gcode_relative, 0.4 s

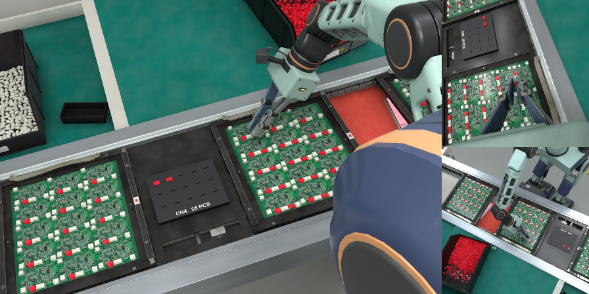R 576 257 66, -16 48 -86, 95 30 -1, 8. Base. Camera -141 300 898, 62 4 -78, -1 -100 -6

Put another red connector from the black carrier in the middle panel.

G91 G1 X0.9 Y0.4 Z-5.8 A0.0 B0.0 C0.0 S6.2
